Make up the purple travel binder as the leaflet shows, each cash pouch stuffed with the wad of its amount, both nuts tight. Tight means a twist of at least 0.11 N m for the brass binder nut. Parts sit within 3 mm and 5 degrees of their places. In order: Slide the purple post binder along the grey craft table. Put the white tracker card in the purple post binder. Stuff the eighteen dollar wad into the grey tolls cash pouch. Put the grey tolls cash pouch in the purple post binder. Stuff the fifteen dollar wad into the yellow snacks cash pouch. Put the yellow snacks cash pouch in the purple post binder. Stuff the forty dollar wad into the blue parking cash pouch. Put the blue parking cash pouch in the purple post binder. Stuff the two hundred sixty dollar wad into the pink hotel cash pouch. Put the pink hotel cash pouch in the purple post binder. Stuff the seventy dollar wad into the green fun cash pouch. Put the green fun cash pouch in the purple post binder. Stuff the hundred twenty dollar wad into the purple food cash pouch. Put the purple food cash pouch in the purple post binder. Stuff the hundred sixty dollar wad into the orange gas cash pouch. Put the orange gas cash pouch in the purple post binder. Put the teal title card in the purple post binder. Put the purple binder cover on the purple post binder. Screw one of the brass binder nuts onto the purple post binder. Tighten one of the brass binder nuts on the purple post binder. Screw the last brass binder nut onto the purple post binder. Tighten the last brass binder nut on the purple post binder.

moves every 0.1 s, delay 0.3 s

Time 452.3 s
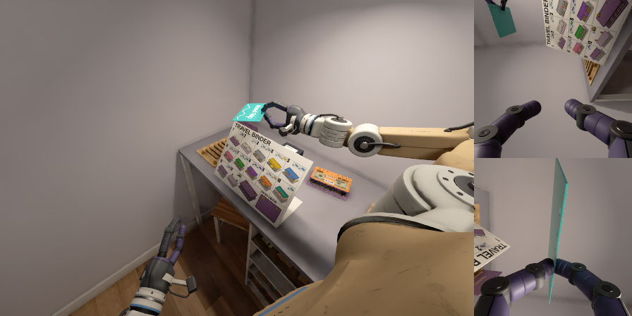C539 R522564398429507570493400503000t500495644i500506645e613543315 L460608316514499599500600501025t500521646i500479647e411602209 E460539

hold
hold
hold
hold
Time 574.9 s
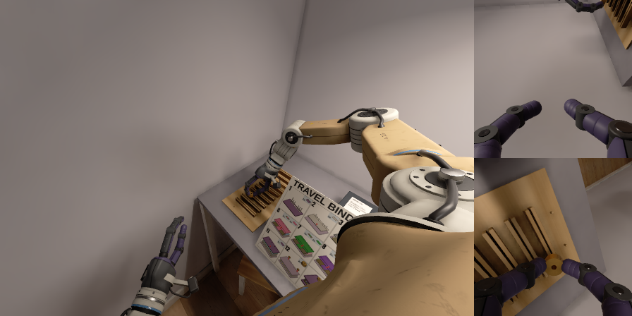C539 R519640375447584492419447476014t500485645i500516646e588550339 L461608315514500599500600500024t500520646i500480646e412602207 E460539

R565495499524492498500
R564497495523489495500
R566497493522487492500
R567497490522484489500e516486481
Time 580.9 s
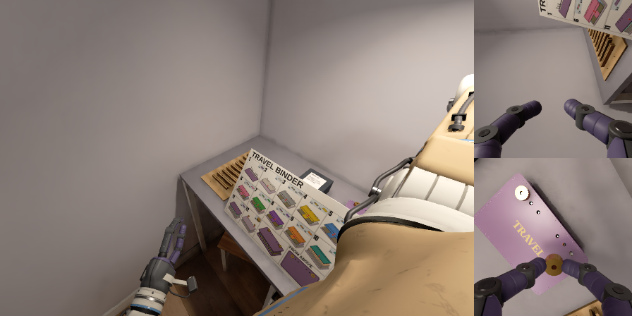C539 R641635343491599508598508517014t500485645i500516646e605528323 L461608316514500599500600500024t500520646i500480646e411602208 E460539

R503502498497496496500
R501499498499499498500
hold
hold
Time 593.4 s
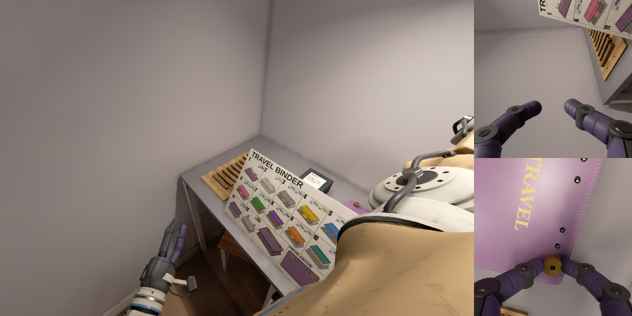C539 R645649343500600500549500587015t500483646i500515647e611537317 L461608316514500599500600500024t500520646i500480646e411602208 E460539

R499498499500442500500
R499498499500441500500
R499498498500442500500i500501500
R499498498500441500500i500502500
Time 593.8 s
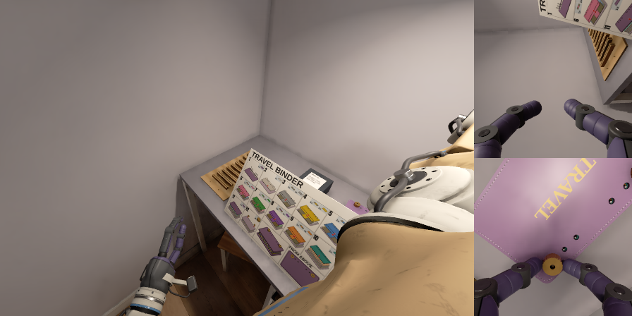C539 R645649343500600500487501599021t500480646i500518646e610536319 L461608316514500599500600500024t500520646i500480646e411602208 E460539

R499498498500440500500t500499500
R499498498500441501500
R500498498500440501500i500501500
R500498499500440500500
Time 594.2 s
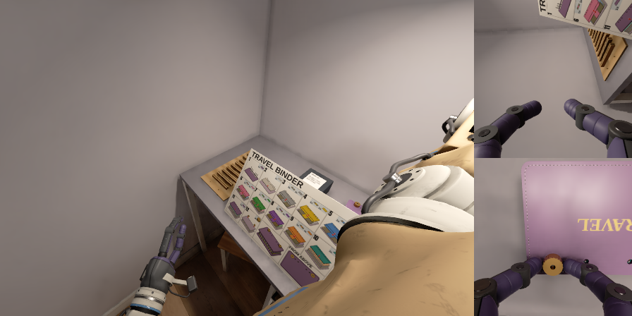C539 R645649343500600500417501556022t500480646i500519646e609536321 L461608316514500599500600500024t500520646i500480646e411602208 E460539

R499498499500441500500
R499498498500441500500
R500498498500442500500
R500499498500441500500
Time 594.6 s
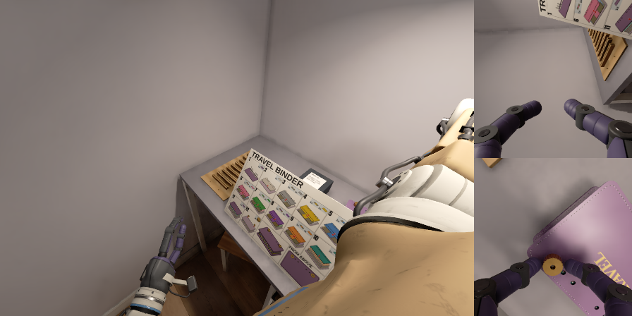C539 R645649343500600500404500473024t500479646i500520646e608537322 L461608316514500599500600500024t500520646i500480646e411602208 E460539

R500499498500440500500
R500498498500441500500
R499498499500441500500
R499498499500442501500
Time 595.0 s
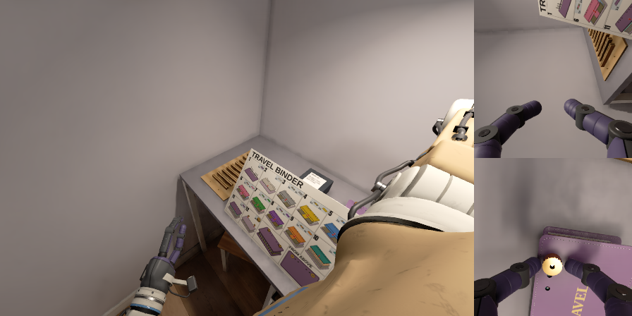C539 R645649343500600499457499410024t500479646i500520646e607537323 L461608316514500599500600500024t500520646i500480646e411602208 E460539

R499498498500440501500
R500498498500441500500
R500498499501441500500
R500499499500441500500
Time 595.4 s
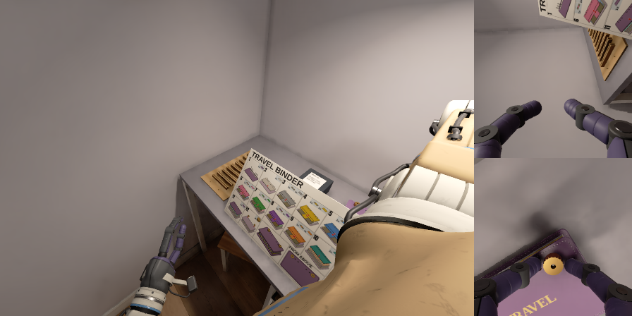C539 R645649343500600499540499408024t500479646i500520646e606538324 L461608316514500599500600500024t500520646i500480646e411602208 E460539

R500499499500441500500
R500498498500443500500
R500498498500452500500
R499498499500465500500
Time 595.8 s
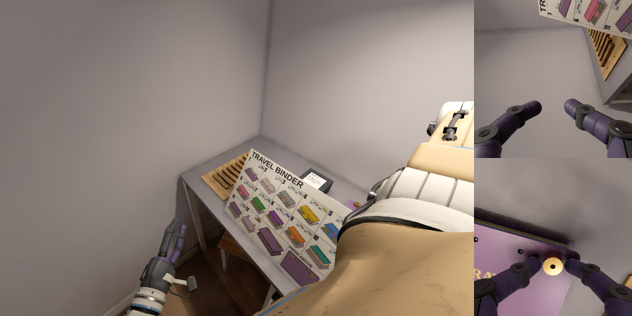C539 R645649343500600500595499470024t500479646i500520646e606538325 L461608316514500599500600500024t500520646i500480646e411602208 E460539

R499498499500481501500
hold
hold
hold
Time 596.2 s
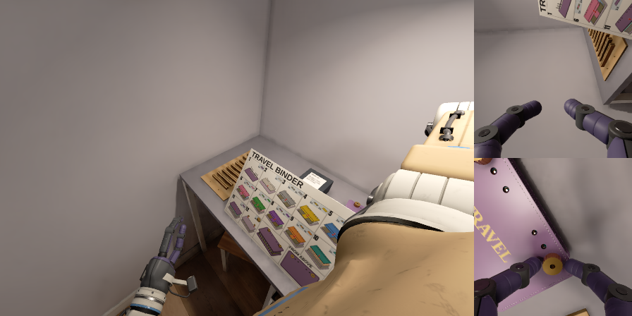C539 R645649343500600500595500531024t500479646i500520646e605539325 L461608316514500599500600500024t500520646i500480646e411602208 E460539

hold
hold
R500498498
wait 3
Rt500504500i500495500
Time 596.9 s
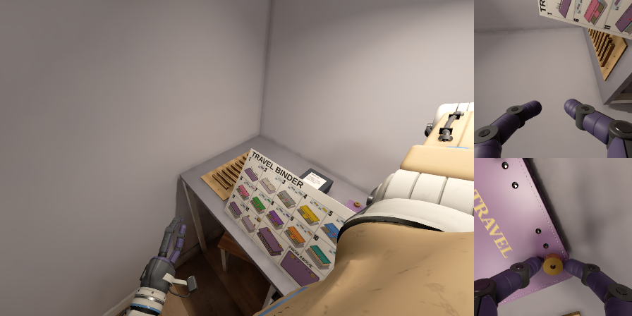C539 R645649343500600500594500533024t500479646i500520646e606539325 L461608316514500599500600500024t500520646i500480646e411602208 E460539

hold
Rt500504500i500495500
Rt500504500i500495500
Rt500502499i500496498
Rt500507497i500489495
Rt500511495i500482492
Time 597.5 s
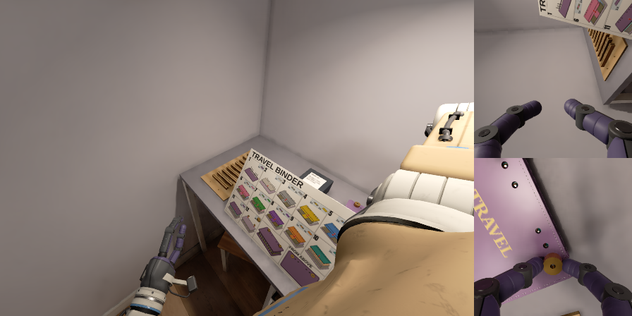C539 R645649343500600500594500533015t500484646i500515646e605539325 L461608316514500599500600500024t500520646i500480646e411602208 E460539

Rt500512495i500482492
R500498498500507499500t500512495
R500498498500519499500
R500498498501534500500
R500498498501548500500
R500498498501556500500
R500498498500558500500
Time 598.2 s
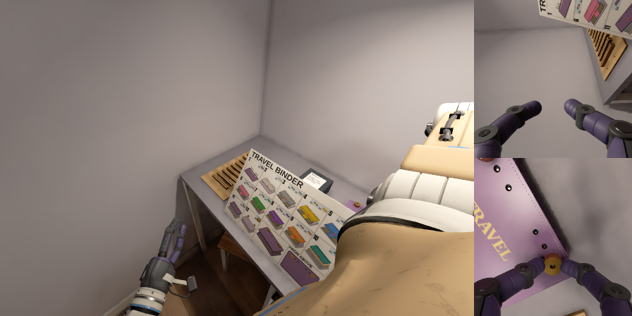C539 R645649343500600500599500515014t500484645i500515646e606539325 L461608316514500599500600500024t500520646i500480646e411602208 E460539

R500498498500560500500
R500498498500560500500
R500498498501559500500
R500498498501559500500e504498496
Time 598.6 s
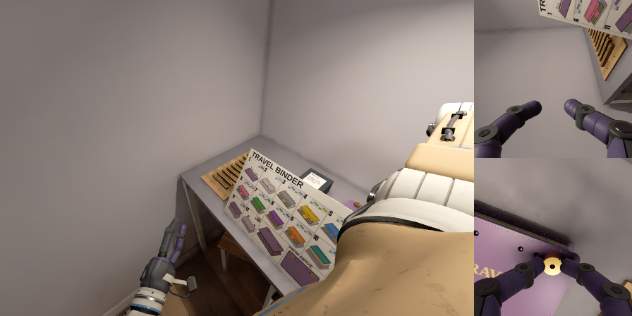C539 R645649343500600500580500440014t500484645i500514646e606539324 L461608316514500599500600500024t500520646i500480646e411602208 E460539

R500498498500560500500
R499498499500559500500
R499498498500560500500
R498498499501559500500
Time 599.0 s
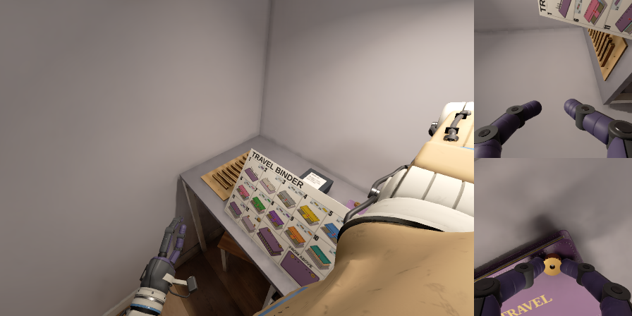C539 R645650342500600501507501400014t500484645i500515646e607538323 L461609316514500599500600500024t500520646i500480646e411602208 E460539

R499498498501559500500
R499498498500560500500
R499498499500560500500
R499498499500558500500
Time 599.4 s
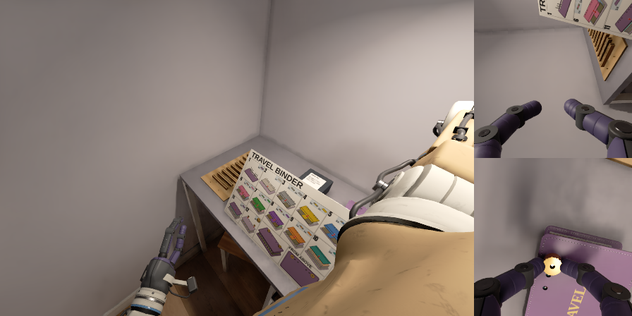C539 R645650343501600501429501429014t500484645i500514646e608537322 L461609316514500599500600500024t500520646i500480646e411602208 E460539

R499498499501558500500
R499498499501560500500
R499498499501560500500
R499498499500560501500
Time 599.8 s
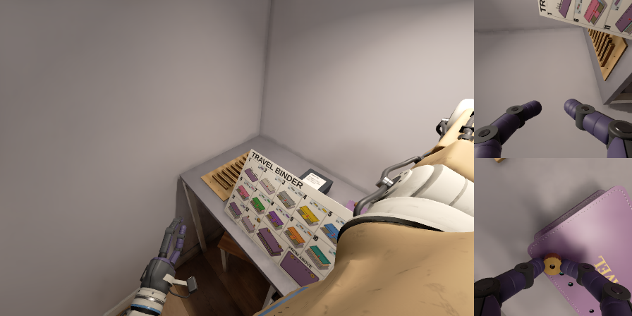C539 R645650343501600500400501507014t500484645i500514646e608537321 L461609316514500599500600500024t500520646i500480646e411602208 E460539

R499498499500560501500e504502494
R499498499501559500500
R499498499501560500500
R499498499500559500500
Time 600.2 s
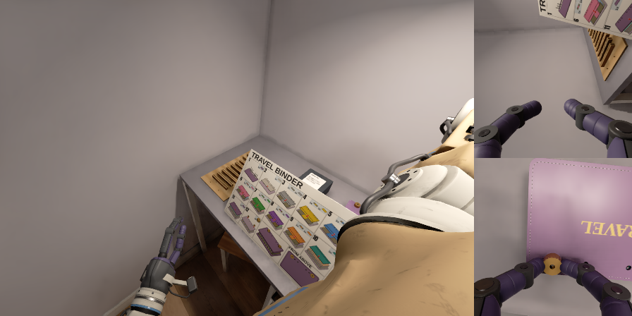C539 R645650343501600500440501580014t500484645i500514646e609537320 L460609316514500599500600500024t500520646i500480646e411602208 E460539

R499498499500553500500
R499498499500541500500
R499498499501527500500
R499498499501512500500
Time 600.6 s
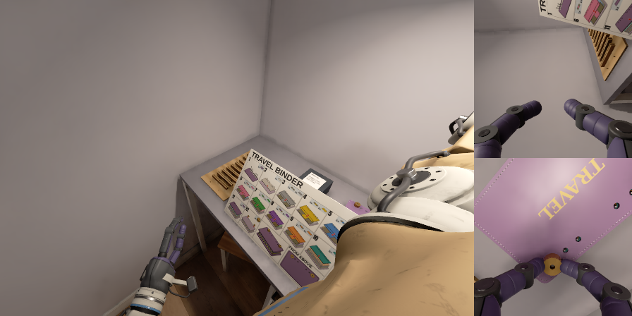C539 R645650343500600499521501598014t500484645i500514646e611537318 L460608316514500599500600500024t500520646i500480646e411602208 E460539

hold
hold
Rt500509496i500487495
R499497499500498500500t500503499i500496499
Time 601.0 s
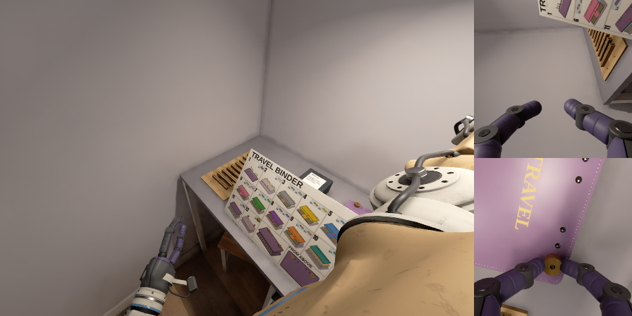C539 R645650343500600500552500586014t500484645i500514646e611537317 L461608316514500599500600500024t500520646i500480646e411602208 E460539

R499497499500487500500t500499500i500501500
R498498498500473500500t500497500i500503500
R498498498500458500500
R499498498500447500500
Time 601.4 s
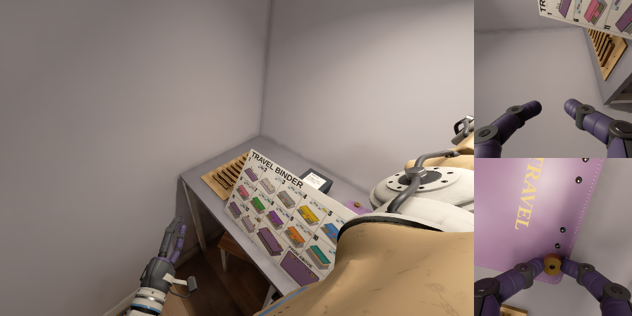C539 R645649343500600500545500589016t500483646i500515646e611537317 L461608316514500599500600500024t500520646i500480646e411602208 E460539

R500498498500441500500
R500498498500440500500i500501500
R500497499500441500500i500502500
R499498499500441500500t500499500
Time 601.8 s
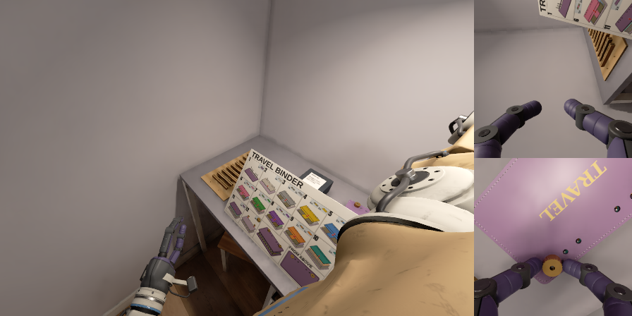C539 R645650343500600500476500597020t500480645i500518646e610537319 L461608316514500599500600500024t500520646i500480646e411602208 E460539

R499498498500440500500t500499501
R499498498500440500500
R499498499500442500500i500501501
R499498499500441500500
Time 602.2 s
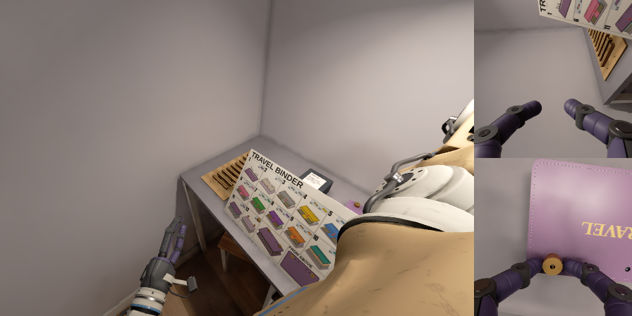C539 R645649343500600500411500545023t500480646i500519646e609537321 L461608316514500599500600500024t500520646i500480646e411602208 E460539

R500498498500442500500
R500498498500440500500
R500498498500440500500
R499498498500441500500
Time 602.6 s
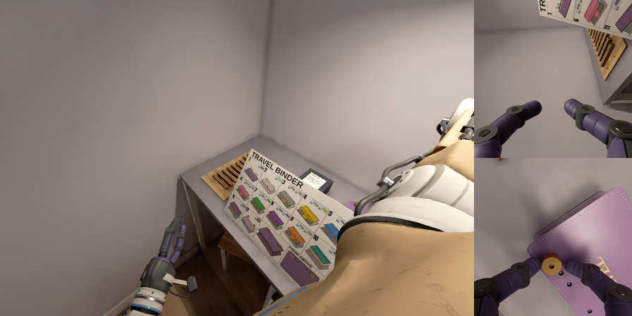C539 R645649343500600500407500464024t500479646i500520647e608537322 L461608316514500599500600500024t500520646i500480646e411602208 E460539

R499498498500440500500
R499499498500440500500
R499499499500441500500
R500498499500440500500
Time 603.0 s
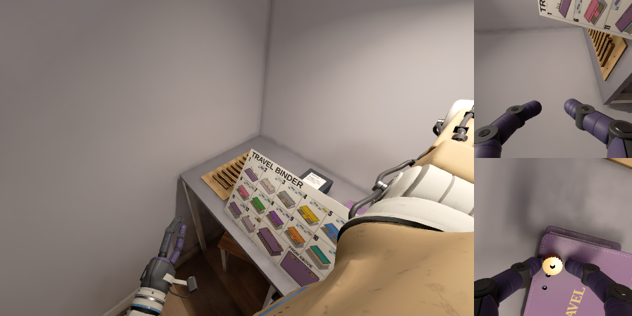C539 R645649343500600500467500406024t500479646i500520647e607537323 L461608316514500599500600500024t500520646i500480646e411602208 E460539

R500498498500440500500
R500498498500440500500
R499498499500441500500
R500498499500441500500
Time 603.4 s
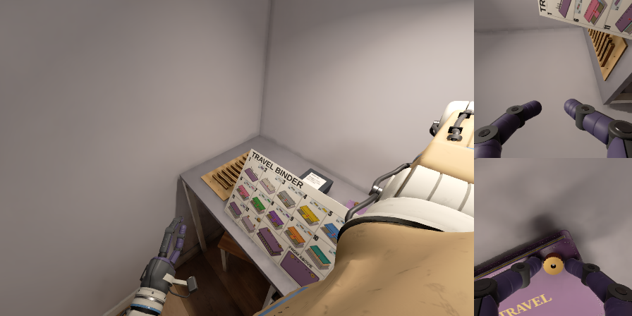C539 R645649343500600500550500413024t500479646i500520647e606538324 L461608316514500599500600500024t500520646i500480646e411602208 E460539

R500498499500440500500
R500498499500444500500
R500498499500453500500
R499498499500464500500
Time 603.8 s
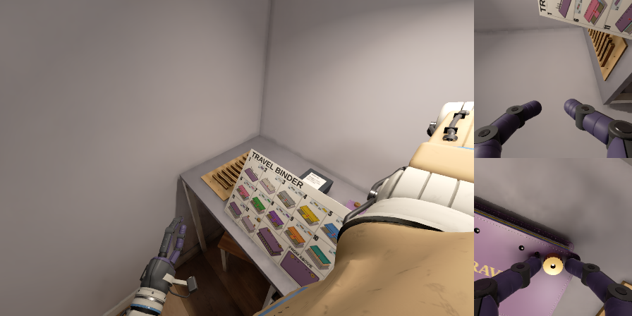C539 R645649343500600500598500481024t500479646i500520647e606539324 L461608316514500599500600500024t500520646i500480646e411602208 E460539

R499499498500480500500
hold
hold
hold
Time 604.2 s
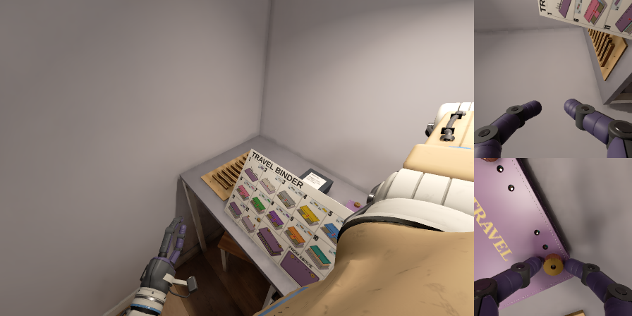C539 R645649343501600500595500532024t500479646i500520647e606539325 L461608316514500599500600500024t500520646i500480646e411602208 E460539

Rt500506500i500494500
hold
Rt500506500i500494500
Rt500502499i500498499
Rt500506497i500491496
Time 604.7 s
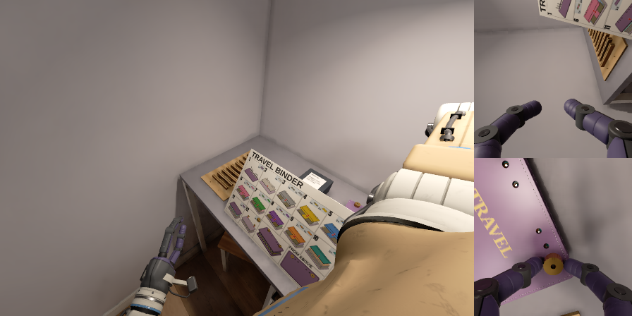C539 R645649343500600500594500533017t500483646i500517647e606539325 L461608316514500599500600500024t500520646i500480646e411602208 E460539

R500498499t500511495i500483493
Rt500514494i500479491
hold
R499498499500507500500i500481492
R499498499500519500500
R499498498500534500500
R500497498500548500500
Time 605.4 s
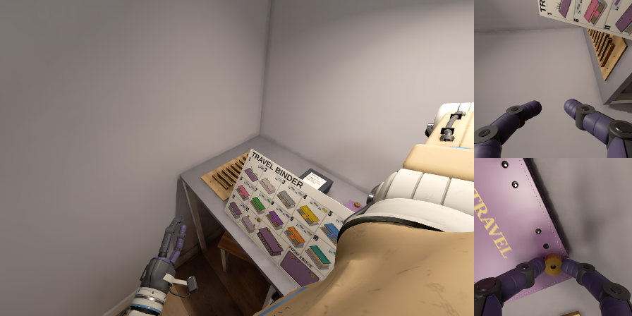C539 R645650343500600500595500532014t500485646i500515646e606539325 L461608316514500599500600500024t500520646i500480646e411602208 E460539

R500498498500556500500
R500498498500560500500
R500498498500559500500
R499498498500559500500
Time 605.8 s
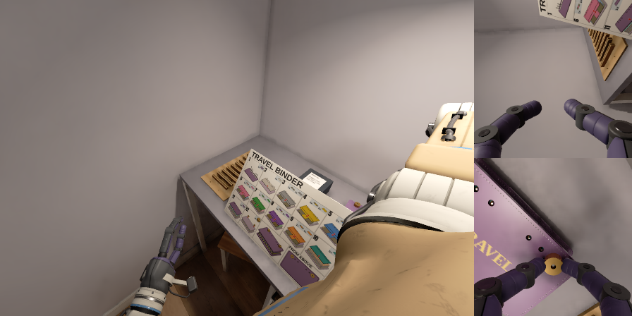C539 R645650343500600499597500478014t500485646i500515646e606539324 L461608316514500599500600500024t500520646i500480646e411602208 E460539

R499498498500560500500
R499498498500559500500
R499498498500559500500
R499498498500559500500
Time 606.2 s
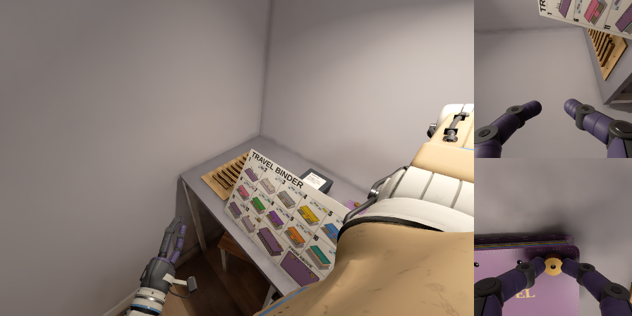C539 R645650343499600499546500411014t500485646i500515646e606539324 L461608316514500599500600500024t500520646i500480646e411602208 E460539

R499498498500559500500
R499498498500558500500
R499498498500560500500
R499498499500560500500e503498497
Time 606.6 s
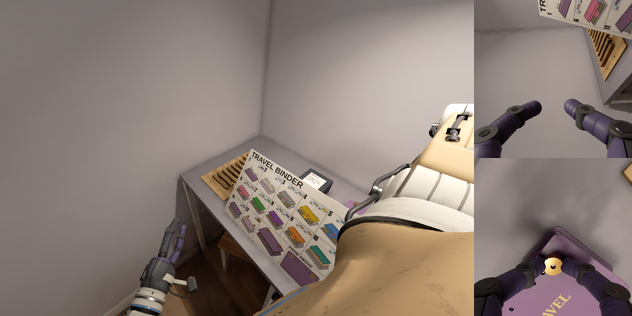C539 R645650343499600500464500407014t500485646i500515646e607539323 L461608316514500599500600500024t500520646i500480646e411602208 E460539

R499498499499559500500
R499498499500558500500
R499498499500560500500
R499498499500559500500
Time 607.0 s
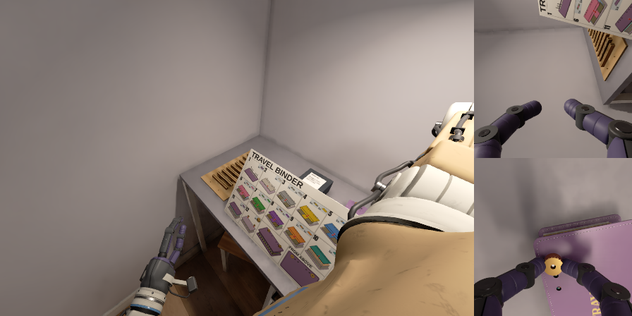C539 R645650343499600501406500466014t500485646i500515646e608538322 L461608316514500599500600500024t500520646i500480646e411602208 E460539

R499498499500559500500
R499498499500559500500
R499498499500558500500
R499498499500558500500
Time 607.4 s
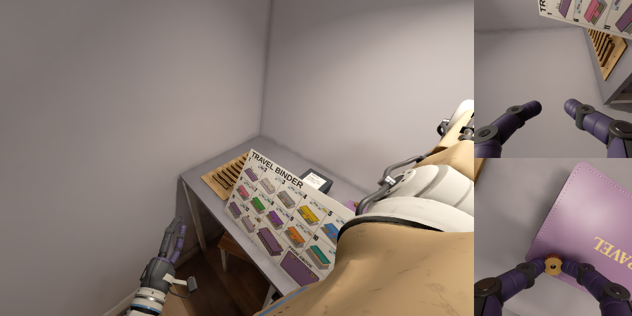C539 R645650343500600500413500549014t500485646i500515646e608537321 L461608316514500599500600500024t500520646i500480646e411602208 E460539

R499498499500560500500
R499498499501558500500e505501494
R500498499501552500500
R499498499500542500500
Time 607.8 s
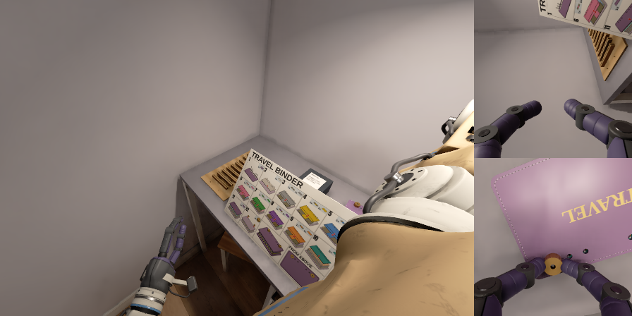C539 R645650343500600500480500598014t500485646i500515646e609537320 L461608316514500599500600500024t500520646i500480646e411602208 E460539

R500498499500527500500
R500498499500512500500
hold
hold
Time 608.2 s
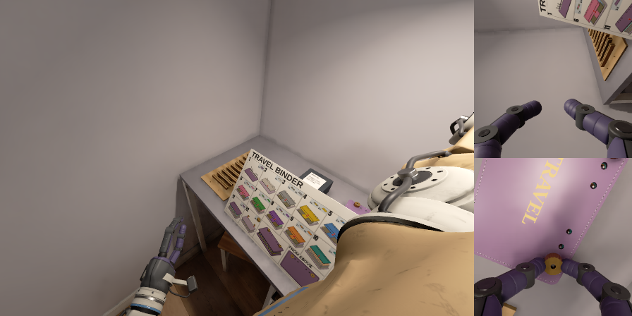C539 R645650343500600500546500589014t500485646i500515646e611537318 L461608316514500599500600500024t500520646i500480646e411602208 E460539

Rt500510496i500486494
R499498499501498500500t500503499i500495499
R499498499501487500500t500499500i500501500
R499498499500472500500t500497500i500503500
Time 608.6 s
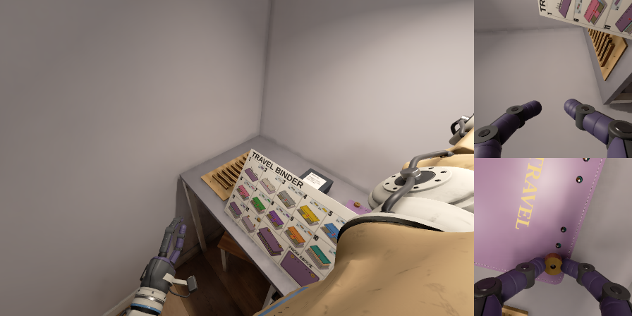C539 R645650343500600500551500586014t500485646i500515646e611537318 L461608316514500599500600500024t500520646i500480646e411602208 E460539

R499498499500457500500t500496500i500504500
R499498499500446500500
R500498498500439499500i500502500
R499498498500440500500
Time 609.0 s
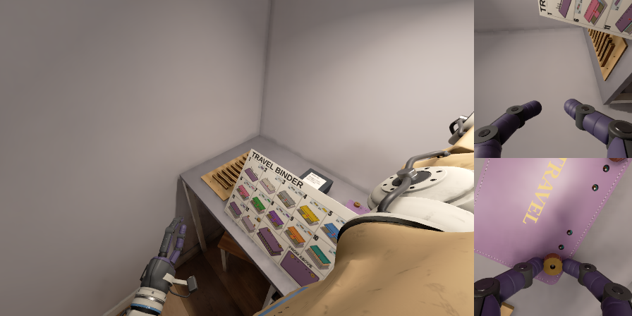C539 R645650343500600500517500599020t500481646i500518647e610537319 L461608316514500599500600500024t500520646i500480646e411602208 E460539

R499498498500451500500i500501500
R499498498500465500500
R499498499500480500500
R499498499
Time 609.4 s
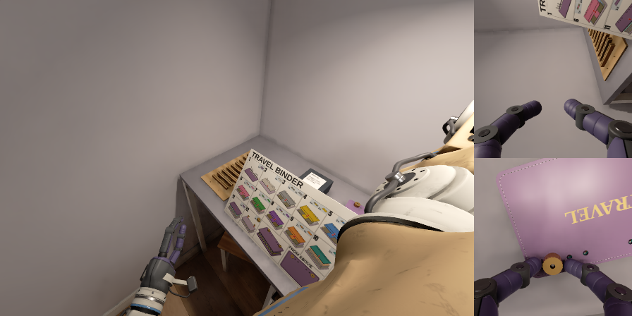C539 R645649343500600500440500580024t500479646i500520647e609537320 L461608316514500599500600500024t500520646i500480646e411602208 E460539

hold
hold
Rt500505500i500495500
hold
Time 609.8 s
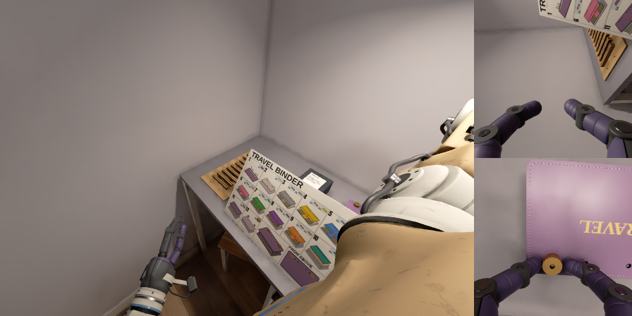C539 R645650343500600500427500568024t500479646i500520647e609537321 L461608316514500599500600500024t500520646i500480646e411602208 E460539

Rt500505500i500494500
Rt500500499i500494500
Rt500505498i500493497
Rt500511496i500486494
Rt500516494i500481491
Rt500514494
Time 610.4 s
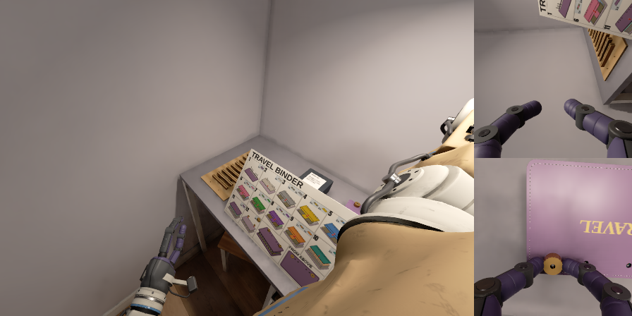C539 R645649343500600500427500568017t500482646i500516648e609537321 L461608316514500599500600500024t500520646i500480646e411602208 E460539

R499498499501507500500t500514495
R499498499501520500500
R499498499500536500500
R499498499500550500500
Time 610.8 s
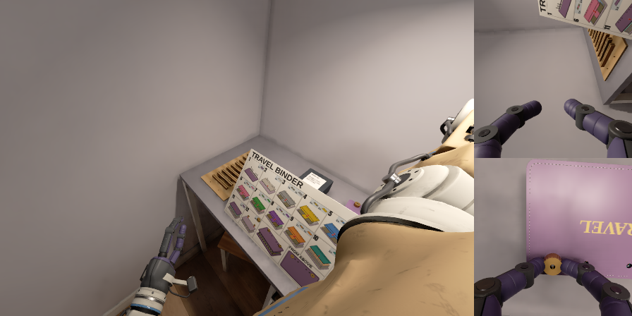C539 R645650343500600500428500569014t500484646i500515646e609537321 L461608316514500599500600500024t500520646i500480646e411602208 E460539

R500498499500558500500
R500498498500562500500
R500498498500555500500
R500498498501543500500
